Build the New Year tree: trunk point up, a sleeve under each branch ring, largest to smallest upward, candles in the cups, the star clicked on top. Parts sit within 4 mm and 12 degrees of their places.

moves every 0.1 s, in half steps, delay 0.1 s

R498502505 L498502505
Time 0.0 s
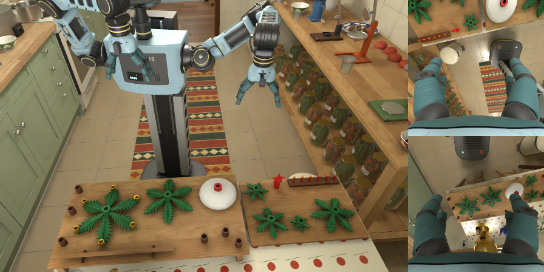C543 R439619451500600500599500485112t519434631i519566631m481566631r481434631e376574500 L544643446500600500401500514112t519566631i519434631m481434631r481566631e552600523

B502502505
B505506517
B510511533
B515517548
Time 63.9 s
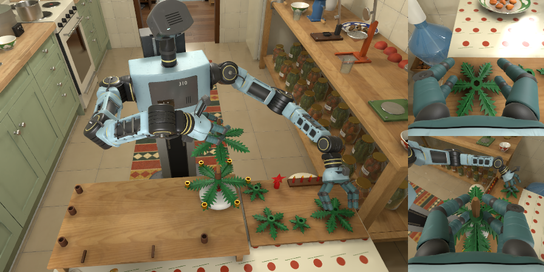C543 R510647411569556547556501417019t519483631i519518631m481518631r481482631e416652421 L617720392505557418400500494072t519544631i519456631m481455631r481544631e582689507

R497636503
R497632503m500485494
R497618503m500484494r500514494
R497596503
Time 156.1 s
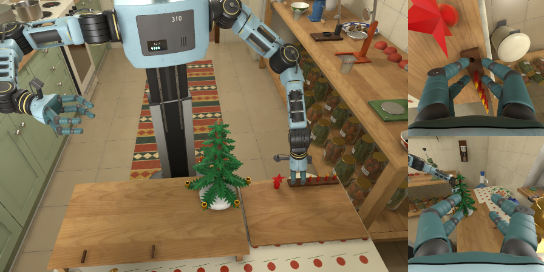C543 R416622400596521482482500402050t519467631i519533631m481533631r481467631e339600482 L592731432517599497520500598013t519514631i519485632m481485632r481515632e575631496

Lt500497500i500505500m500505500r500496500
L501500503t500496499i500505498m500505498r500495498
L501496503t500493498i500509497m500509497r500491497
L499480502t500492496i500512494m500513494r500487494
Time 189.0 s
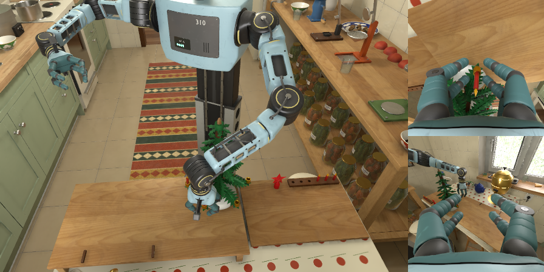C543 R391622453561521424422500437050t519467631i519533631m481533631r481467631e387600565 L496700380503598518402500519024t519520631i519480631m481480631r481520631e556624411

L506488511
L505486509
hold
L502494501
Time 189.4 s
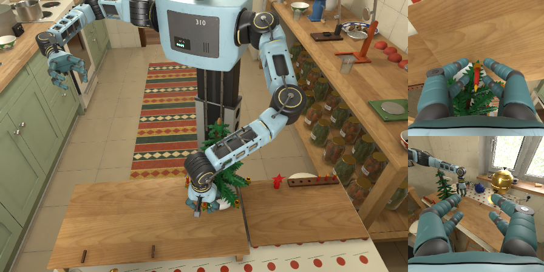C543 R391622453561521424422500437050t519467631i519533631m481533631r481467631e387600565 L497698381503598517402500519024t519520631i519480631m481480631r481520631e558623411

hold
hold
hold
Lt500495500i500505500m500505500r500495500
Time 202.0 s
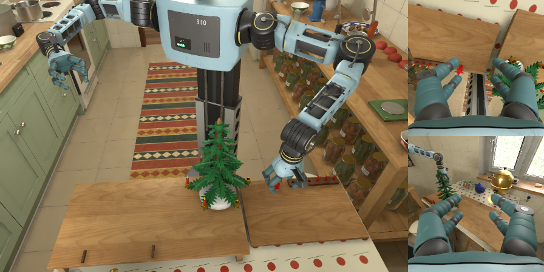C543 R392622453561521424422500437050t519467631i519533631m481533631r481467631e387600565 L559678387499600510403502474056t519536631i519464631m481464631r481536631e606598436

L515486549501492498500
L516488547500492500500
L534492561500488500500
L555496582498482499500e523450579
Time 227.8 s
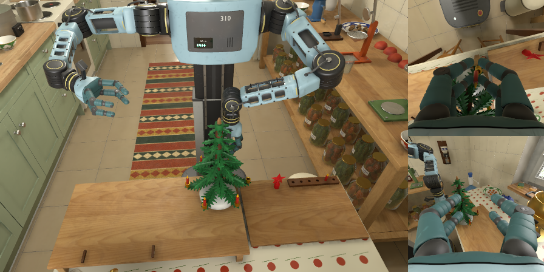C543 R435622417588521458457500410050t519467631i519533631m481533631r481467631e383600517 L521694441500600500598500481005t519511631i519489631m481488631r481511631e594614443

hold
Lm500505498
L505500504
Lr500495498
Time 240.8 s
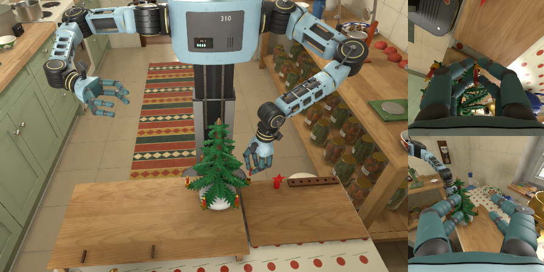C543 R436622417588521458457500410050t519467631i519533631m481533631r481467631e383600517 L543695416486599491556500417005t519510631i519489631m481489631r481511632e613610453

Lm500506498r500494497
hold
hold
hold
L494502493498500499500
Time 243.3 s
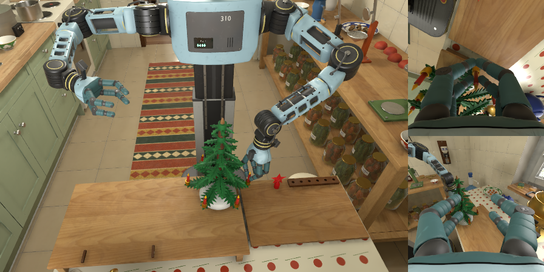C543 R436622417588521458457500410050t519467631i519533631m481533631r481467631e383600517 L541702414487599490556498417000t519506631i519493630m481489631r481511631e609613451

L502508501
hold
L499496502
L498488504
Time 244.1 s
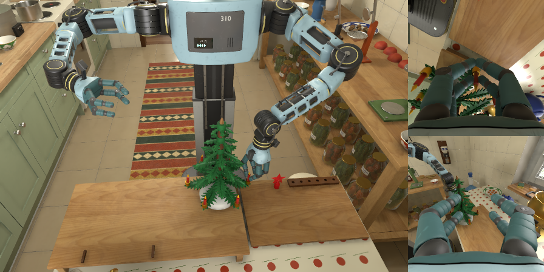C543 R436622417588521458457500410050t519467631i519533631m481533631r481467631e383600517 L541702414487599490556498417000t519506630i519493630m481489631r481511631e609613451

hold
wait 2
Lt500500499i500501500m500503499r500497499
Lt500507500i500495500m500497499r500502499
Lt500513501i500489501m500492500r500507500
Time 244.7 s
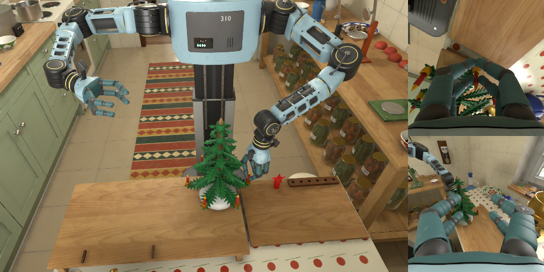C543 R436622417588521458457500410050t519467631i519533631m481533631r481467631e383600517 L541701414488599490556498417000t519506630i519493630m481489631r481511631e609613451

Lt500513501i500488501m500491500r500508500
Lr500507500
Li500495500r500504500
Lt500501500m500499500
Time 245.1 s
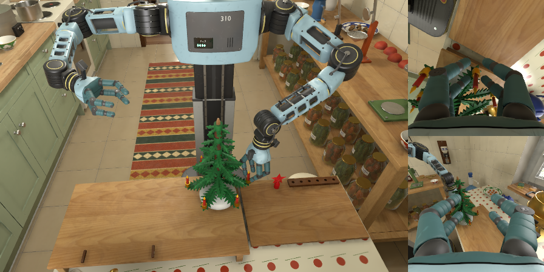C543 R436622417588521458457500410050t519467631i519533631m481533631r481467631e383600517 L541701414488599490556498417021t519519631i519482631m481481631r481518631e609613451

hold
hold
hold
L501494503
L501490503
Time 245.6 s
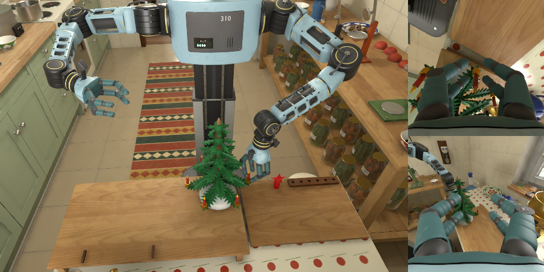C543 R436622417588521458457500410050t519467631i519533631m481533631r481467631e383600517 L541701414488599490556498417024t519520631i519480631m481480631r481520631e609613451

L501486503
L501486503
L501490503
L501494503
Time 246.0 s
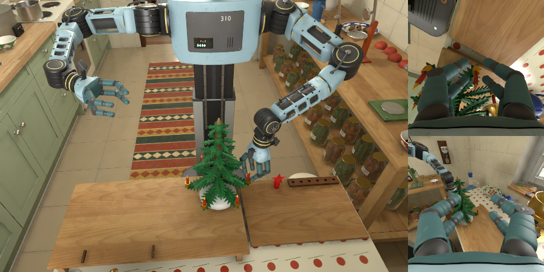C543 R436622417588521458457500410050t519467631i519533631m481533631r481467631e383600517 L541699414487599489556498417024t519520631i519480631m481480631r481520631e609612451

hold
hold
hold
Lt500495500i500505500m500505500r500495500
hold
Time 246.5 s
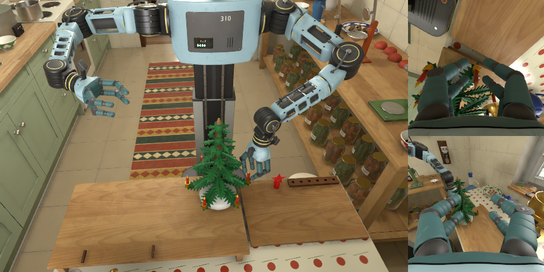C543 R436622417588521458457500410050t519467631i519533631m481533631r481467631e383600517 L541699414488599490556498417024t519520631i519480631m481480631r481520631e609611451

Lt500495500i500505500
Lt500495500i500505500m500505500r500495500
Lt500495500i500505500m500505500r500495500
Lt500495500i500505500r500495500
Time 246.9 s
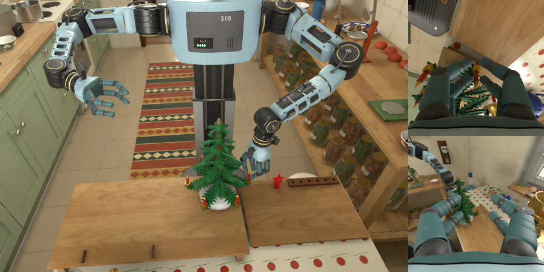C543 R436622417588521458457500410050t519467631i519533631m481533631r481467631e383600517 L541699414488599490556498417010t519513631i519487631m481486631r481513631e609612451

Lt500495500i500505500m500505500r500495500
Lt500495500i500505500m500505500r500499500
Lt500495500i500505500m500499500r500501500
Lt500499499i500501499m500502499r500498499
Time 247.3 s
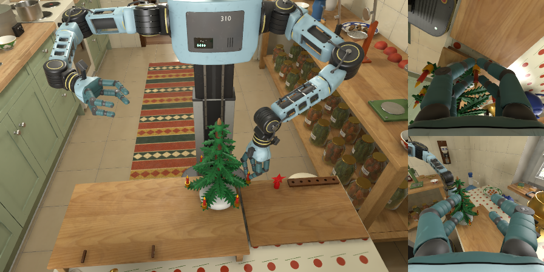C543 R436622417588521458457500410050t519467631i519533631m481533631r481467631e383600517 L541699414488599490556498417000t519508631i519492631m481489632r481512632e609611451

Lt500493496i500511494m500513494r500485494
Lt500483490i500526484m500529484r500470484
Lt500474482i500537470m500540469r500459469
Lt500479487i500531477m500535476r500465476
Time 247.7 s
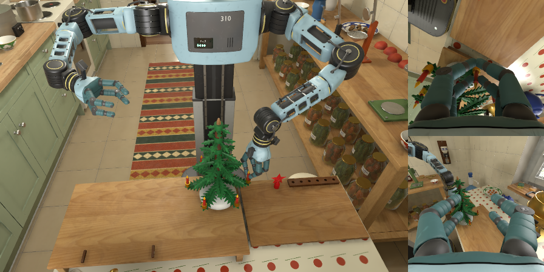C543 R436622417588521458457500410050t519467631i519533631m481533631r481467631e383600517 L541699414488599490556498417000t519504629i519495630m481490631r481510631e609612451

Lt500486492i500523485m500527484r500473484
Lt500493496i500514492m500518491r500482491
Lt500500499i500504497m500509496r500491496
Lt500503500i500499499m500504498r500495498
L504502502m500505498r500495498
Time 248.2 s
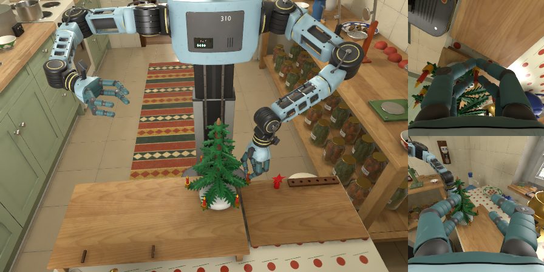C543 R436622417588521458457500410050t519467631i519533631m481533631r481467631e383600517 L541699414488599490556498417000t519507629i519494629m481489631r481511631e609612451

L504508500i500499500
L506514501t500495498i500507497m500513495r500487495
L504518502t500484491i500523485m500529483r500471483
L504516502t500475483i500535471m500541468r500459468
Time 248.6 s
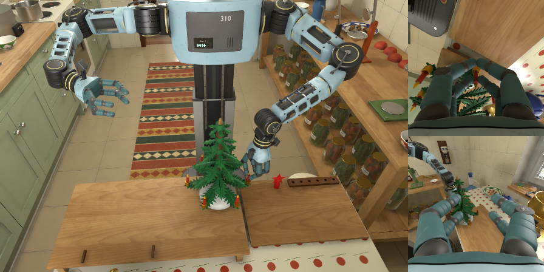C543 R436622417588521458457500410050t519467631i519533631m481533631r481467631e383600517 L541701414487599490556498417000t519506629i519495628m481490631r481510631e609612451

L502514501t500481487i500529477m500536474r500464474
L502512501t500487492i500520486m500528482r500471482
L501510503t500494497i500512493m500520490r500480490
Lt500501500i500502498m500511495r500489495
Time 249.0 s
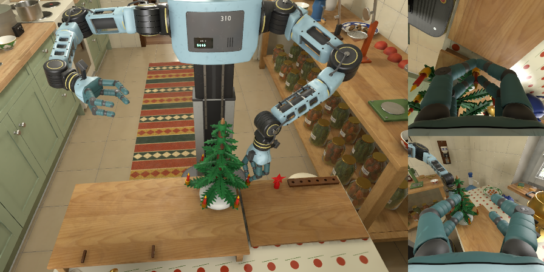C543 R436622417588521458457500410050t519467631i519533631m481533631r481467631e383600517 L541703414487599489556498417000t519505628i519495628m481491630r481509631e609613451

L501504503t500505502i500495502m500504499r500496499
L502500501
L502492501501500498500r500495498
L502488501t500490495i500515492m500521490r500478489
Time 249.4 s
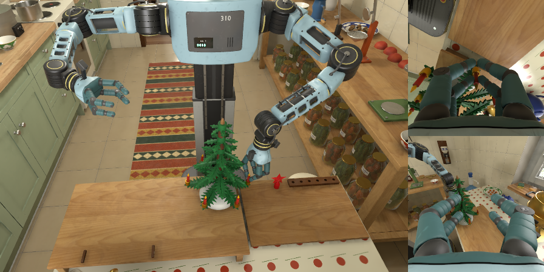C543 R436622417588521458457500410050t519467631i519533631m481533631r481467631e383600516 L541702414487599489556498417002t519510629i519492629m481490631r481511631e609613451

Lt500478487i500531478m500535476r500464475
Lt500473482i500536469m500541466r500458465
Lt500481488i500527479m500535474r500464473
Lt500487493i500519487m500528482r500471482
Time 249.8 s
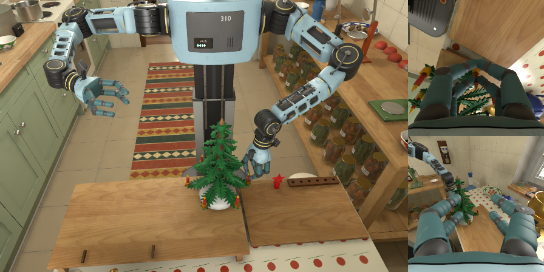C543 R436622417588521458457500410050t519467631i519533631m481533631r481467631e383600517 L541701414488599489556498417000t519505627i519496627m481491630r481509631e609613451

Lt500494497i500511493m500520489r500479489
Lt500500501i500502499m500511495r500488495
Lt500503501i500497501m500507497r500492497
L501498503t500507502i500493502m500503498r500497498
Lt500514502i500485503m500495500r500505499
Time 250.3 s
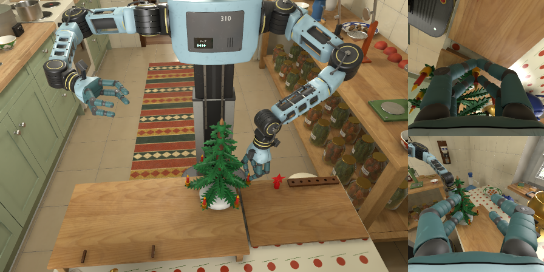C543 R436622417588521458457500410050t519467631i519533631m481533631r481467631e383600517 L541701414488599489556498417000t519508629i519494628m481490631r481510631e609613451

Lt500516502i500483503m500491500r500509500
Lt500511501m500490500r500510500
Lt500504500i500493501r500507500
Li500498500m500497500r500503500
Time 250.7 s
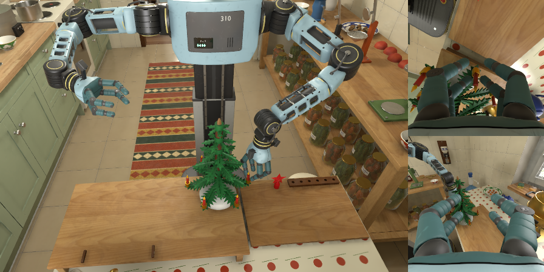C543 R436622417588521458457500410050t519467631i519533631m481533631r481467631e383600517 L541701414488599489556498417028t519523631i519479631m481483631r481517631e609612451

Lt500499500i500501500
Lt500498500
hold
Li500501500
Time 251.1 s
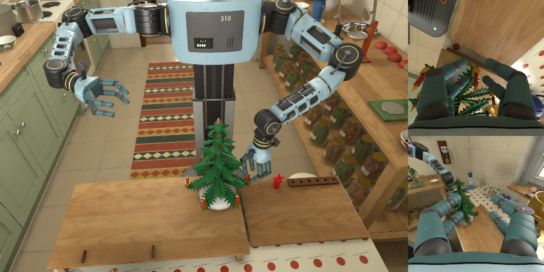C543 R436622417588521458457500410050t519467631i519533631m481533631r481467631e383600517 L541701414488599489556498417029t519523630i519478631m481480631r481520631e609612451

hold
L505496502t500509500i500492500m500490500r500509500
L516486507t500510500i500490500m500489500r500511500
L528470515500498500500
L536448532504492502500t500503500m500495500
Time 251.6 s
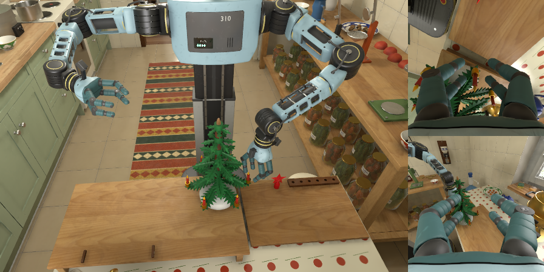C543 R435622417588521458457500410050t519467631i519533631m481533631r481467631e383600517 L543699415488599489556498417044t519530631i519471631m481471631r481529631e612611453

L529428546511484505500
L491418559521468507500e524470515
L446416570530452511500e497476492
L416420574536444512500
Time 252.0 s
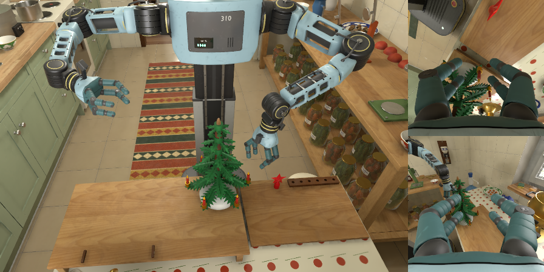C543 R436622418588521458457500410050t519467631i519533631m481533631r481467631e383600517 L545687423486599495566506425046t519531631i519469631m481470631r481531631e617607457

L408422572538440513500
L417430567540440514500
L430440562540440514500
L446454555540440514500
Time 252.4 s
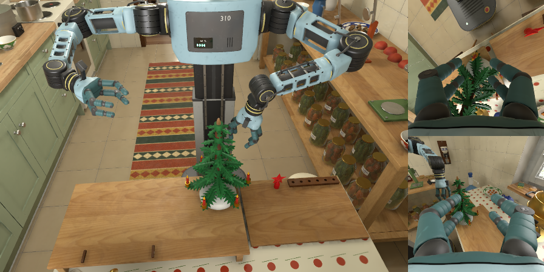C543 R435623417588520458457500410050t519467631i519533631m481533631r481467631e383600516 L528672436476596512589527462046t519531631i519468631m481469631r481531631e613605453

L459466547539440516500
L475482535537440515500
L491496524537440515500e525512527
L511512514537440515500e535510538
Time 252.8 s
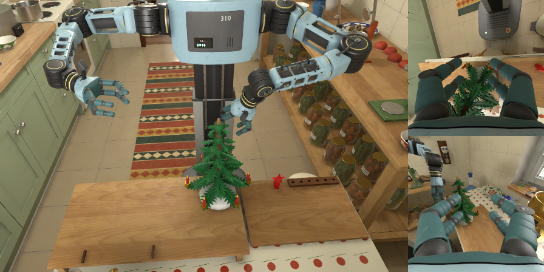C543 R436622417588521458457500410050t519467631i519533631m481533631r481467631e383600516 L522668443463591521593538499046t519531631i519468631m481469631r481531631e614606454

L528526506537440515500
L547542497537440515500
L562554489537440515500
L578568478536440512500
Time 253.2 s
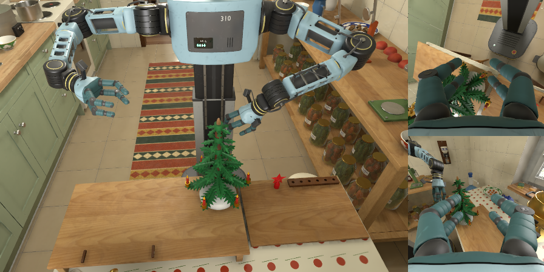C543 R436622417588521458457500410050t519467631i519533631m481533631r481467631e383600516 L527673443447581524581541542046t519531631i519468631m481469631r481531631e621609462

L588578472536440512500
L596586469536440512500
L598588468536440512500
L600588469536440512500
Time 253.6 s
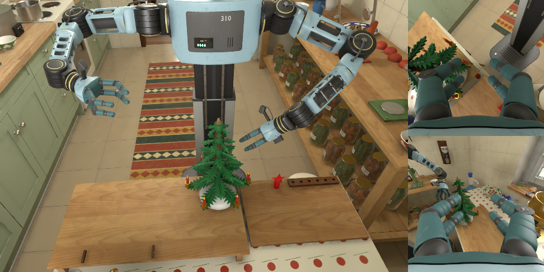C543 R436622417588521458457500410050t519467631i519533631m481533631r481467631e383600516 L542687438432571519555532577046t519531631i519468631m481469631r481531631e628612473

L599588466534440511500
L601590467534440511500
L596590467534440511500
L584590470532446512500
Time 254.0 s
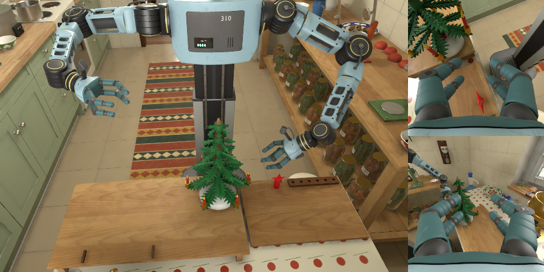C543 R436622417588521458457500410050t519467631i519533631m481533631r481467631e383600516 L562705431421561505516513598046t519531631i519468631m481469631r481531631e628619479

L564586474526454510500e470564504
L532570482517470506500e469562506
L508552493508484501500e473550505
L496528498503494499500e482530505
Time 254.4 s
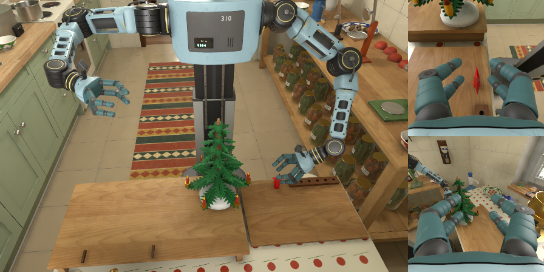C543 R436622417588521458457500410050t519467631i519533631m481533631r481467631e383600516 L570717427418557496495501600046t519531631i519468631m481469631r481531631e624628480

L496512500e491514505
Le498508505
hold
hold
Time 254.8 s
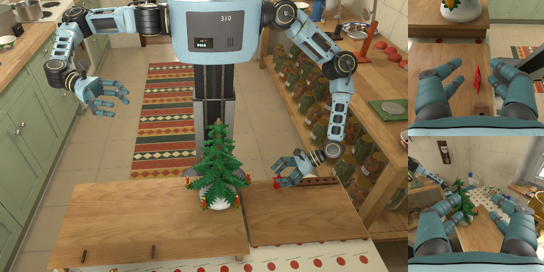C543 R436622417588521458457500410050t519467631i519533631m481533631r481467631e383600516 L569720426418557495493500600046t519531631i519468631m481469631r481531631e621632480

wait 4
L499498502
hold
hold
hold
Le496510509
Le494516517
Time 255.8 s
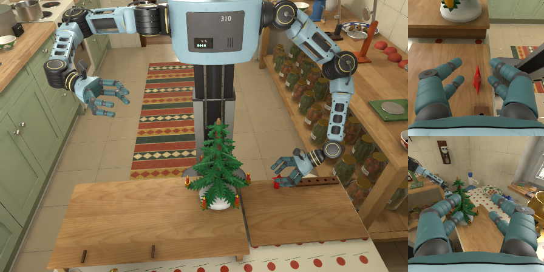C543 R436622417588521458457500410050t519467631i519533631m481533631r481467631e383600516 L569720426418557495493500600046t519531631i519468631m481469631r481531631e622632481

Le493520521
L499500502
hold
hold
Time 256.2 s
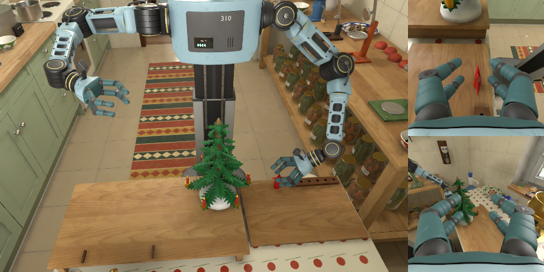C543 R436622417588521458457500410050t519467631i519533631m481533631r481467631e383600516 L569720426418557495494500600046t519531631i519468631m481469631r481531631e621635484

hold
L500512504t500496500i500505500m500505500r500495500
L501524507
L500532509t500496500
L499534506t500496500i500505500m500505500r500495500
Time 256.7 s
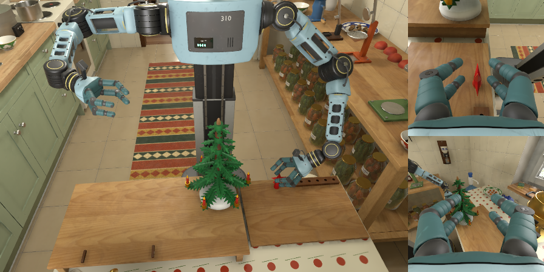C543 R436622417588521458457500410050t519467631i519533631m481533631r481467631e383600516 L569722427418557495494500600040t519528631i519472631m481473631r481528631e619637483

L501526503t500496500i500505500m500505500r500495500
L501516503t500496500
L500506500t500496500i500504500m500505500r500495500
Lt500496500i500504500m500504500r500496500
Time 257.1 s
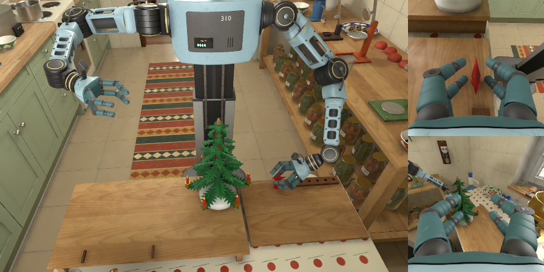C543 R436622417588521458457500410050t519467631i519533631m481533631r481467631e383600516 L569727427418557495494500600031t519524631i519476631m481477631r481523631e616639483

Lt500496500i500504500m500504500r500496500
L501500503t500496500i500504500m500504500r500496500
Lt500496500i500504500m500504500r500496500
Lt500496500i500504500m500504500r500496500
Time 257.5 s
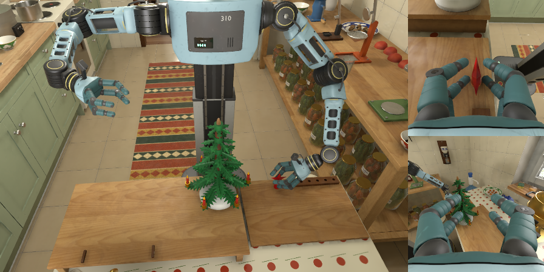C543 R436622417588521458457500410050t519467631i519533631m481533631r481467631e383600516 L569727427418557495494500600022t519519631i519480631m481482631r481519631e616640482

Lt500496500i500504500m500504500r500496500
Lt500496500i500504500m500504500r500496500
Lt500496500i500504500m500499500r500501500
L500496500t500496501i500504501m500499500r500501500
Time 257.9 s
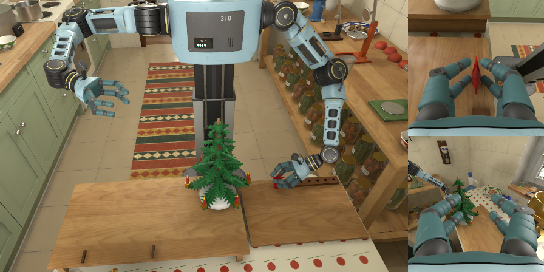C543 R436622417588521458457500410050t519467631i519533631m481533631r481467631e383600516 L569727427418557495493500600012t519514631i519485631m481485631r481516631e616639483

L499482502t500496501i500499501
L497462501t500496500i500497500
L491432500t500494500
L480406495t500497498i500506498m500505498r500495498
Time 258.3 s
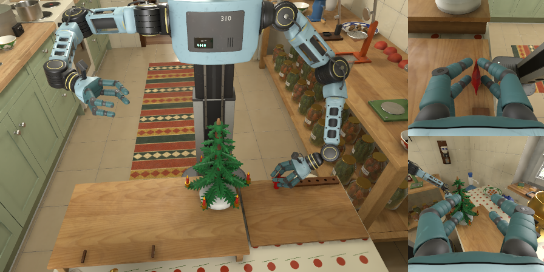C543 R436622417588521458457500410050t519467631i519533631m481533631r481467631e383600516 L569724427418558495493500600007t519509631i519486632m481484631r481517631e618638483

L462382492t500489494i500522491m500520492r500480492
L446368489t500498500i500505500m500505500r500495500
L436360486i500502502m500502502r500498502
L434358485i500501502m500499503r500501503
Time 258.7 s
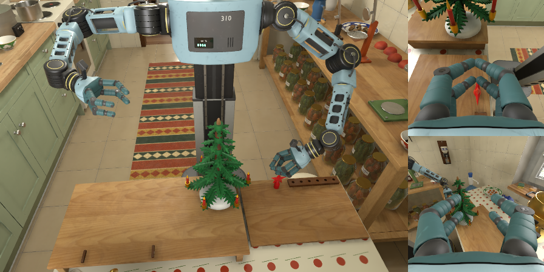C543 R436622417588521458457500410050t519467631i519533631m481533631r481467631e383600516 L563705425419558494493500600000t519504629i519492629m481494628r481507628e627627486

L434358485i500504500m500502501r500498501
L435358484i500505499m500504500r500496500
L435356484t500496498i500507497m500505498r500495498
L434356485
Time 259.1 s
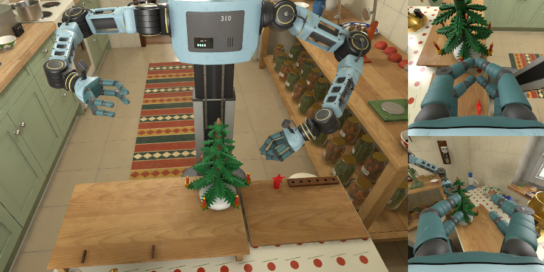C543 R436622417588521458457500410050t519467631i519533631m481533631r481467631e383600516 L550677422419558494493500600000t519505631i519492632m481493631r481507631e631616486

L434358485t500495498m500504498r500496498e498474471
L434358485
L435360484
L434360485
